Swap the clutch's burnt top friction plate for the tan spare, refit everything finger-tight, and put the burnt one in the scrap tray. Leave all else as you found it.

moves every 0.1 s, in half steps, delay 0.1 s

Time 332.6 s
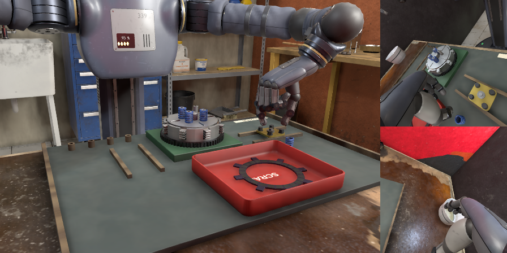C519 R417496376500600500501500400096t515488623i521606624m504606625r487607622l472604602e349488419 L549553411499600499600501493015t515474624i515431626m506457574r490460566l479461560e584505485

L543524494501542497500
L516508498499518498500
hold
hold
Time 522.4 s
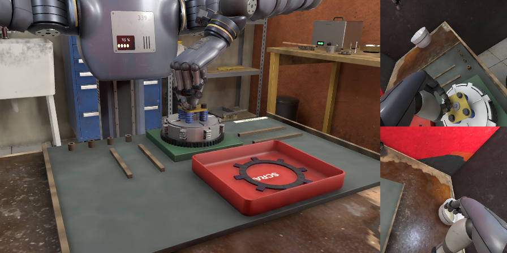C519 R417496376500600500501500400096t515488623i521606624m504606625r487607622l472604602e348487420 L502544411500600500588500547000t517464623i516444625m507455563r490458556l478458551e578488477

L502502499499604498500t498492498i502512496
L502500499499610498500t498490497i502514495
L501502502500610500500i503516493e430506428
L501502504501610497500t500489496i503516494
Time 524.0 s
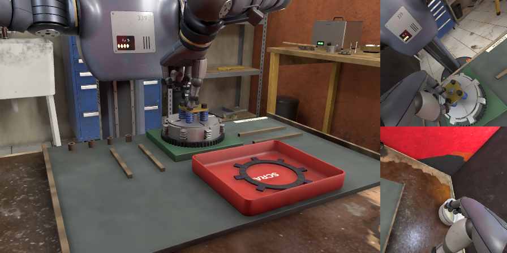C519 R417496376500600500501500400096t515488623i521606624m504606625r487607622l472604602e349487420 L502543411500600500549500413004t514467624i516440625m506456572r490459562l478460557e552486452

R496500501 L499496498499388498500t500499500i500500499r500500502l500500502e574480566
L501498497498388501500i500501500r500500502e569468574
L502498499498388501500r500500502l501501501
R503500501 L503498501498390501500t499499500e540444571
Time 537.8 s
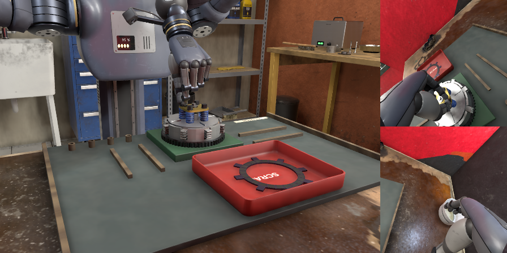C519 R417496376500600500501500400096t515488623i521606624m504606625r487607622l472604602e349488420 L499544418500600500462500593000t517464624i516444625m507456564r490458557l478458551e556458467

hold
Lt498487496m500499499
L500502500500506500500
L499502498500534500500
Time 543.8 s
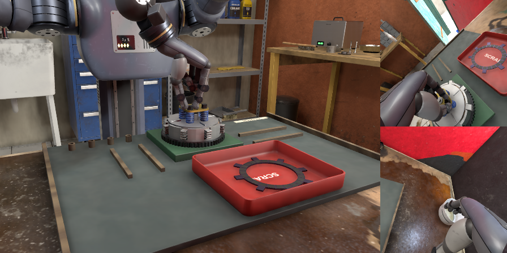C519 R417496376500600500501500400096t515488623i521606624m504606625r487607622l472604602e349488420 L503543411501600500404500471002t515467625i516445626m506457574r490459566l479461559e532462451

L498504501501500502500t501485495i502514494m500500497r500500497
Lt501485495l501500497
Lm500500497r500500497
Lm500500497r500500497l501499497
Lm500500497
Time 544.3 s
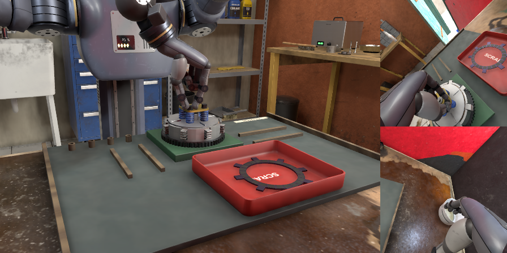C519 R417496376500600500501500400096t515488623i521606624m504606625r487607622l472604602e349488420 L503544411500600500404500471000t515465624i516445626m506456571r490459563l479461557e532463451

Lm500500497r500500497l500500498
Lm500500497l500500498
L498504501500504500500m500500497r499500497l500500498
L498504501500530500500
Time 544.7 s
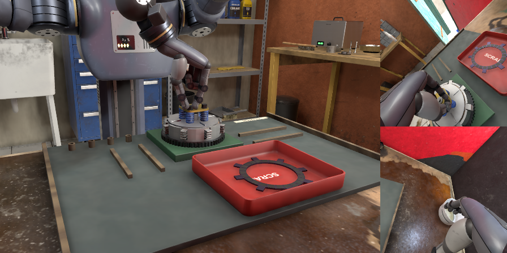C519 R417496376500600500501500400096t515488623i521606624m504606625r487607622l472604602e349488420 L503544411500600500404500471000t515465624i516445626m506456567r491460560l479460554e532463451

L500502500501556502500m500500497r500499498l500499498
L500504500501568502500
L500504500500566500500
L498502501500542500500m500499499r499499499l500499499
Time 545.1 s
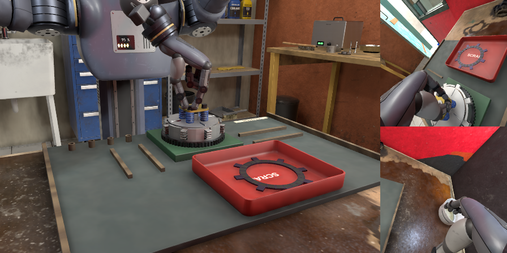C519 R417496376500600500501500400096t515488623i521606624m504606625r487607622l472604602e349488420 L503544411500600500401500511000t515465624i516445626m506456564r490459557l479459551e536460454

hold
hold
Lr500499499
L500502500500504500500
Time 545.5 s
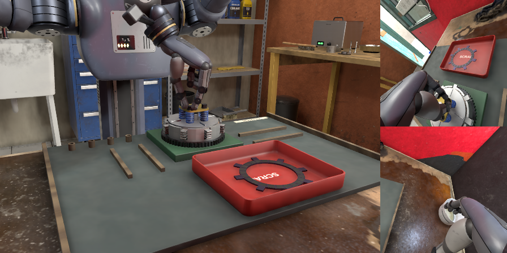C519 R417496376500600500501500400096t515488623i521606624m504606625r487607622l472604602e349488420 L503544411500600500403500523000t516464624i516445626m506455563r490458557l478458551e538459455

L500502500500524500500
L500502500500546500500e522488519
L500502500500558500500
L501502502500556500500e551516517
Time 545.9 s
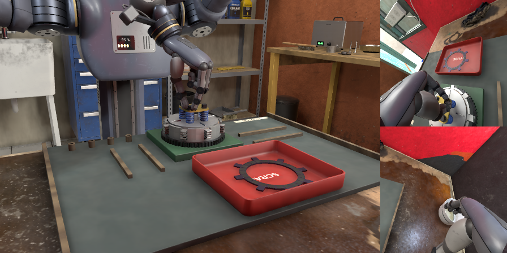C519 R416496376500600500501500400096t515488623i521606624m504606625r487607622l472604602e349488420 L503544410500600500408500539000t516465624i516445626m506455563r490458556l478458551e540458457

L501502502500534500500t499487496i503515494r500499500
L501502502
hold
hold
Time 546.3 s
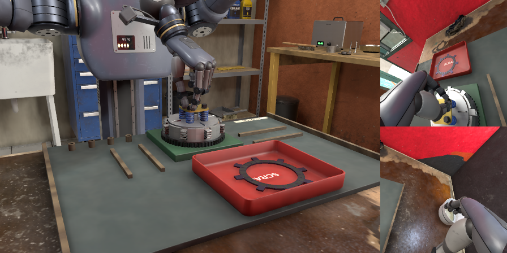C519 R417496376500600500501500400096t515488623i521606624m504606625r487607622l472604602e349488420 L503544410500600500421500562000t517464624i517445626m506455563r490457556l478458551e547460460

L501502502502524499500
L503502503502548499500
L504502505500556500500
L503502503500554500500
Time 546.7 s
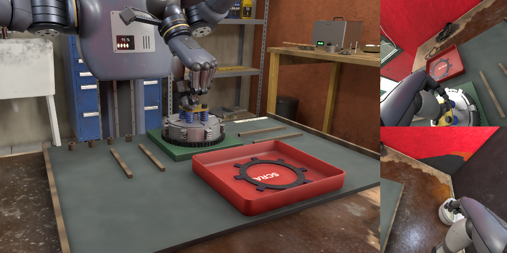C519 R416496376500600500501500400096t515488623i521606624m504606625r487607622l472604602e349488420 L502544410500600500438500578000t517463624i518446625m506455563r490457556l478458551e551460462

L503502503500534500500
hold
hold
Lt497491497i501510496
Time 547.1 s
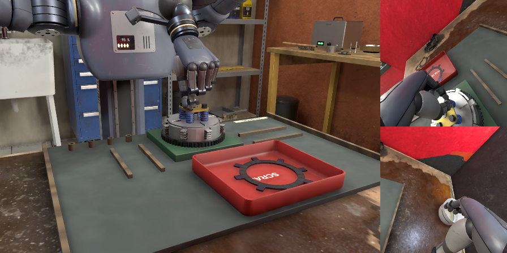C519 R416496376500600500501500400096t515488623i521606624m504606625r487607622l472604602e349488420 L502544410500600500455500589000t519463624i517446625m506455563r490457556l478458551e557462466

Lt499497499i500503499
Lt500501500i500499500
Lt500502500i500498500
Lt499504500i500497500
Lt499504500
Lt499504500
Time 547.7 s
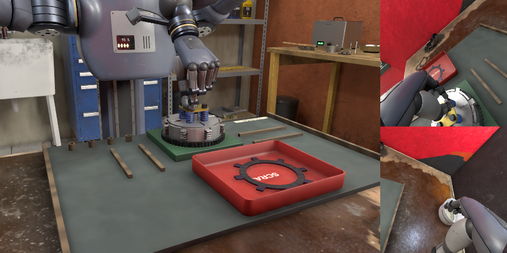C519 R416496376500600500501500400096t515488623i521606624m504606625r487607622l472604602e349488420 L503544411500600500455500589001t520465624i517443626m506455563r490457556l478458551e558462466

Lt499504501
L502496499t498504501
L501474502500494500500
L502452506500482500500t499501500i500498500m500500502r500501501l500501501e488468513
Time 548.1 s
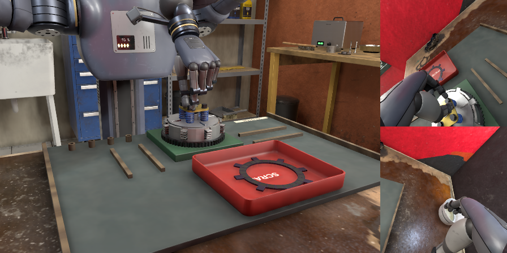C519 R417496376500600500501500400096t515488623i521606624m504606625r487607622l472604602e349488420 L503543411500600500454500589005t519469624i517442626m506455563r490457556l478458551e558462466

L506460515500452500500t498499500i499497500m500499504r500500503e468466499
L507482523500424500500m500501506r500501504l500501504e449476479
L506500526500412500500t498499500m500501503r500501503l500501504e443490468
L508510527500410500500t498499500i499499500m500502505r500502506l501501506e449500466
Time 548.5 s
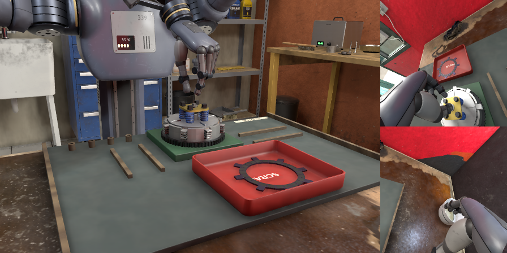C519 R417496376500600500501500400096t515488623i521606624m504606625r487607622l472604602e349488420 L504536415500600500422500562006t517469624i516439626m506455568r490458559l478460553e552456466

L511516528502408499500m500501505e455508466
L510516526502410499500m500500505r500501505l501501504e465514470
L507514523500420500500m500500502r500500502l500500502e476516477
L505510519500436500500m500500502r500500502e488512485
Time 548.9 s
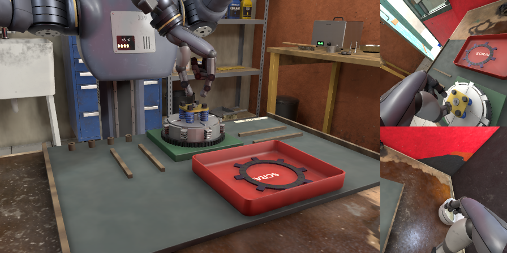C519 R417496376500600500501500400096t515488623i521606624m504606625r487607622l472604602e349488420 L506539420500600500400500499005t515468624i516438626m506457573r490459565l479461559e542457459

L504506511502464499500m500500501
L501502504502488499500
hold
hold
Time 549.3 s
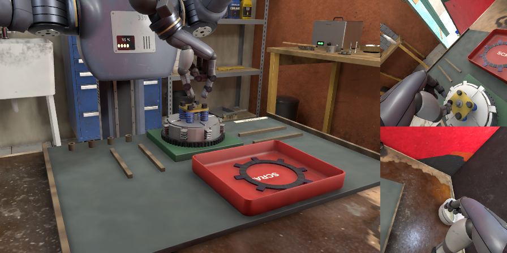C519 R417496376500600500501500400096t515488623i521606624m504606625r487607622l472604602e349488420 L507540422500600500403500476005t515468624i516438626m506457574r490459566l478461559e540459457

L500500500500516500500
L500502500500532500500
L500502500498536501500
L502502499498536501500
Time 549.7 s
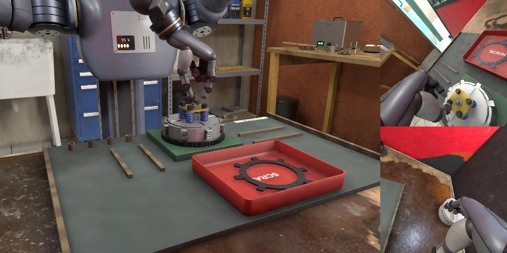C519 R417496376500600500501500400096t515488623i521606624m504606625r487607622l472604602e349488420 L507541422500600500400500491005t515468624i516438626m506457574r490459566l478461559e541458458

L502502499500536500500
L500504500502534499500
L500512500500522500500
L501520502500510500500
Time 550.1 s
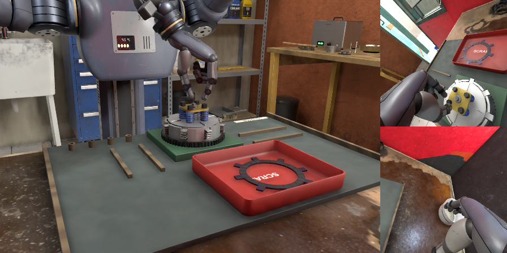C519 R417496376500600500501500400096t515488623i521606624m504606625r487607622l472604602e349488420 L507541422500600500401500517005t515468624i516438626m506457574r490459566l478461559e544458460

hold
L500504500
hold
L500502500t500495500i500506500
hold
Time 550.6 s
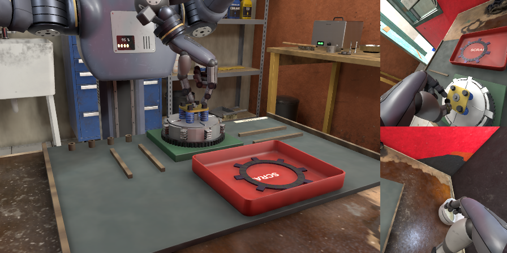C519 R416496376500600500501500400096t515488623i521606624m504606625r487607622l472604602e349488420 L507544422500600500402500519005t515468624i516438626m506457574r490459566l478461559e545459459

Li501506500
Lt500494500i500502499
Lt500495498i501508497r500500499
Lt501489496i502513495m500500497r500500497l501500498
Li502514496
Lt501488496i502512496m500500497r500500497l501500497
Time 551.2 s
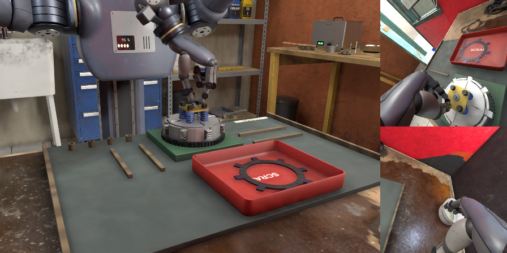C519 R416496376500600500501500400096t515488623i521606624m504606625r487607622l472604602e349488420 L507544422500600500402500519000t515464625i516444625m506457574r490459565l479461559e545459459

Lt501487496i502512496m500500497r500500497
Lt502485495i503513495m500500497r500500497l500500498
Li502513495m500500497r500500497l500500498
hold
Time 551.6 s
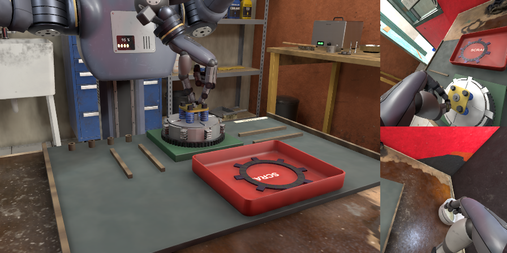C519 R417496376500600500501500400096t515488623i521606624m504606625r487607622l472604602e349488420 L507544422500600500402500519000t515464624i516445625m506456570r490460562l479460556e545459459

Lm500500497r500500497l500499498
L500502500500514500500
L500502500500538500500m500500497r500499497l500499498e516492515
L500502500500556500500
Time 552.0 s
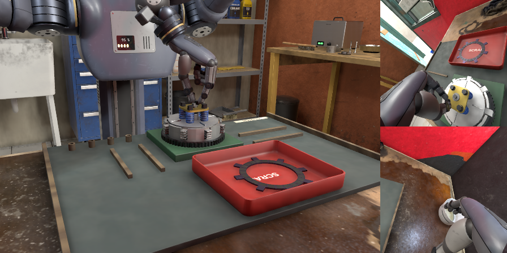C519 R416496376500600500501500400096t515488623i521606624m504606625r487607622l472604602e349488420 L507544422500600500404500527000t515464624i516445625m506456566r490460558l479460553e545459460

L500502500500562500500m500500497l500499498
L499502498501562502500t499486495m500499498r499499499e539496530
L499502498501562502500
L499504498500548500500
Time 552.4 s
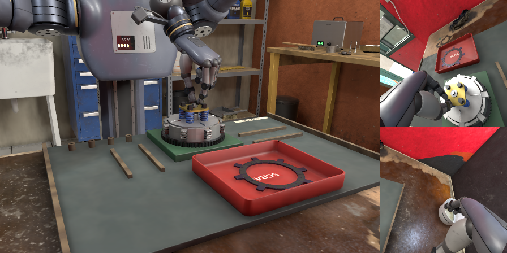C519 R417496376500600500501500400096t515488623i521606624m504606625r487607622l472604602e349488420 L507544422500600500425500567000t518464624i516444625m507456563r490458557l478459551e552457465

L501502502500522500500t497486495i502514495r500499499
L501502502500506500500
hold
hold
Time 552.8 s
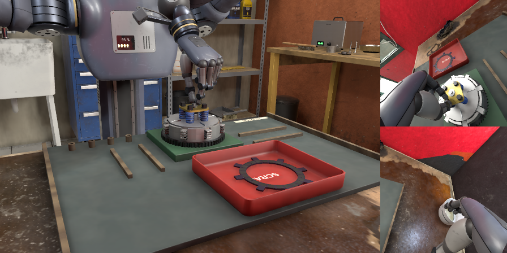C519 R416496376500600500501500400096t515488623i521606624m504606625r487607622l472604602e349488420 L506544422500600500437500578000t518463624i516445625m507455563r490458556l478458551e557458469

Lt498493498i501507498
Lt501500500i500500499
Lt500502500i500498500
Lt500503500i500497500
Lt499503500i499496500
L503502501
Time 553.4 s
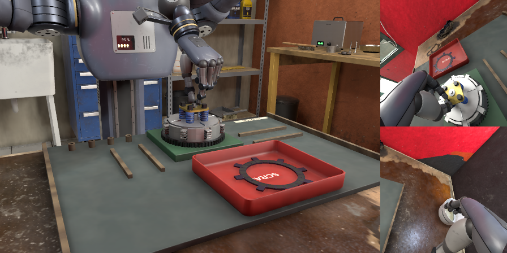C519 R416496376500600500501500400096t515488623i521606624m504606625r487607622l472604602e349488420 L506544422500600500437500578002t518466624i516443625m507455563r490457556l478458551e557458469

hold
Lt500499500i499497501
L502486499500496500500t500499500i499497501
L503460497500488500500i499496501
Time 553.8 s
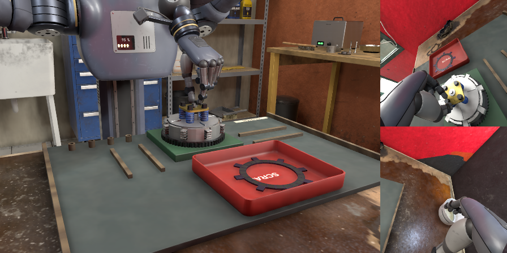C519 R417496376500600500501500400096t515488623i521606624m504606625r487607622l472604602e349488420 L507543422500600500437500578004t518467624i516441625m507455563r490457556l478458551e557458469

L505454492500466500500t499500500m500501503r500501502l500501502e475474503
L507474485500434500500t498501500m500500504r500502506l501503503e453482477
L509500477500414500500m500503506r500501505l501502505e442500456
L512514474500408500500m500500507r500501503l500501503e444516449
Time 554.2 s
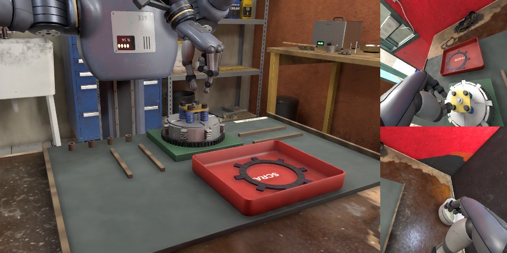C519 R417496376500600500501500400096t515488623i521606624m504606625r487607622l472604602e349488420 L508537420499600500413500550005t516467624i515438626m507456566r490459559l478460553e552454468

L513518478500414500500r500500502l500500502e455522455
L511514483500424500500r500500502l500500502
L507510489500448500500t499500500m500500502r500500502
L502506495500478500500r500500502
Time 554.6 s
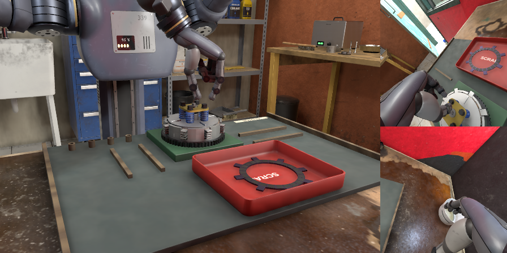C519 R417496376500600500501500400096t515488623i521606624m504606625r487607622l472604602e349488420 L510540415499600500400499491006t516468624i515438626m507456572r490459562l478461557e542458458

Lm499500502r500500502l501500502
L500498500r500500502
Lr500500502
L500500500500508500500l500500501
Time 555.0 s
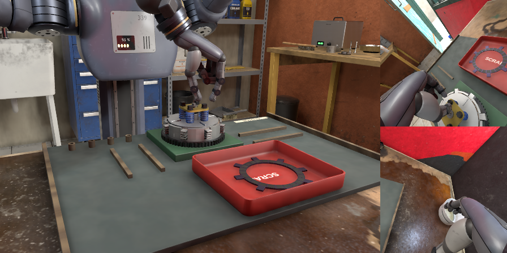C519 R417496376500600500501500400096t515488623i521606624m504606625r487607622l472604602e349488420 L511540415500600500401500486006t515468624i515438626m506456574r490459565l479461559e541459457

L500502500500522500500
L500502500500534500500
L500500500500536500500
L500500500500536500500
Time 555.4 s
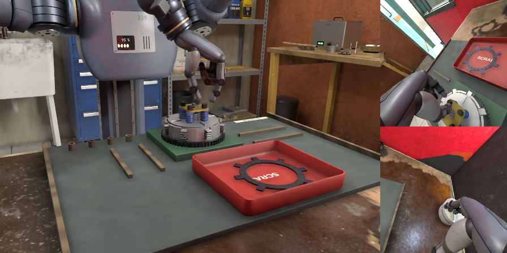C519 R417496376500600500501500400096t515488623i521606624m504606625r487607622l472604602e349488420 L511541415500600500400500501006t515468624i515438626m506456574r490459566l479461559e543459458

L500502500500536500500
L500502500500536500500
L501502502500536500500e515490518
L501506502500530500500
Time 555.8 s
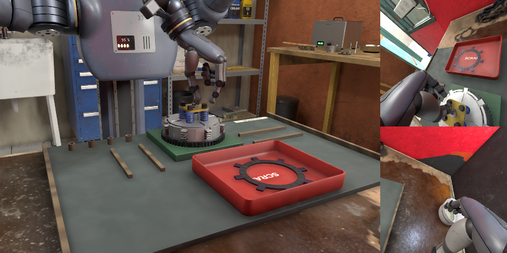C519 R417496376500600500501500400096t515488623i521606624m504606625r487607622l472604602e349488420 L510541414500600500405500531006t515468624i515438626m506456574r490459566l479461559e547458461

L500516500500516500500e515516499
L500518500500506500500e512522491
L500512500
Lt500502500
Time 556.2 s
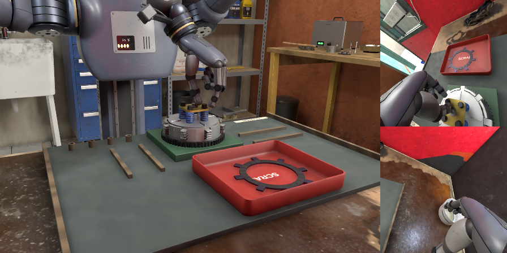C519 R417496376500600500501500400096t515488623i521606624m504606625r487607622l472604602e349488420 L510543414500600500409500542005t515467624i515438626m506456574r490459566l479461559e550459462

Lt500497501i501507500
Lt500497501
Li501507500
Lt500495500
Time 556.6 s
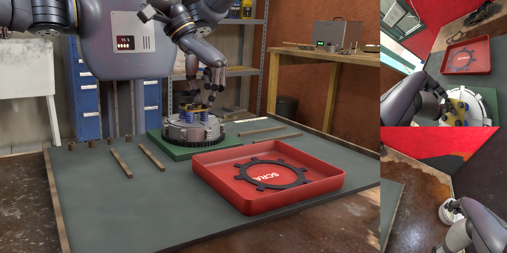C519 R416496376500600500501500400096t515488623i521606624m504606625r487607622l472604602e349488420 L510543415499600500409499542001t515465625i516442626m506456574r490459566l479461559e550459462

Lt500493499i500502499
hold
Lt500495498i501507498
Lt501491497i502513496m501500498r500500499l500500499
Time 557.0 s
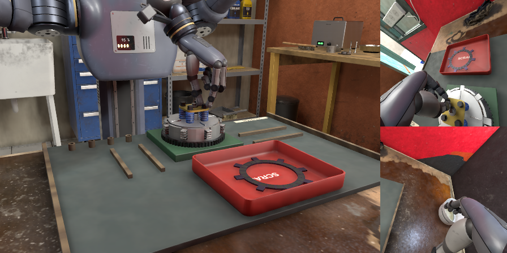C519 R416496376500600500501500400096t515488623i521606624m504606625r487607622l472604602e349488420 L510543415499600500409499542000t515463625i516442626m506456574r490459566l479461559e550459462

Lt501490497i502515496m501500497r500500497l501500497
L503506501t501488496
Lt501487496i502515495m500500497r500500497
Lt502485495i503515494m500500497r500500497l500500498
Lt502484495i503517494m500500497l500500498
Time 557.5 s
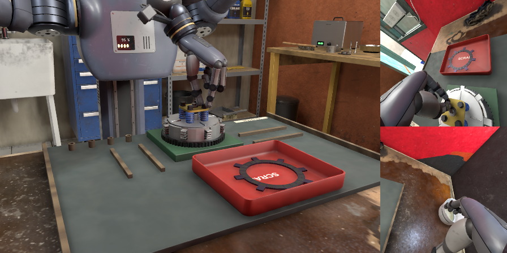C519 R416496376500600500501500400096t515488623i521606624m504606625r487607622l472604602e349488420 L510543415500600500409500542000t515463625i516444627m507456571r490459563l479461557e550459462

L500506500500514500500
L500506500500542500500t502483494i503517493m500500497r500500497l501499498
L503506501500562500500
L503508501500568500500
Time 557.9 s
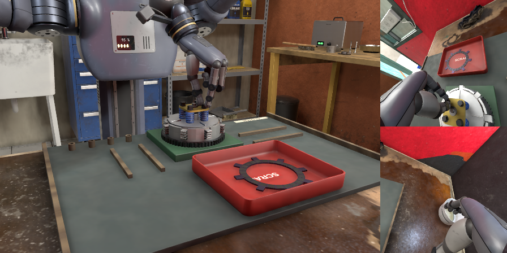C519 R416496376500600500501500400096t515488623i521606624m504606625r487607622l472604602e349488420 L510543414500600500416500555000t514463625i516445627m507456568r490460560l479461554e553459464

L500508500500570500500t502488496i501512496m500500497r500499498l500499498e550506541
L500508500502570499500t501491497i499509497m500499499r499498499l500499499e549508544
L500508500502554499500r499499500l500499500e541512534
L502508499500526500500m500500502r500500502l500500502e521510516
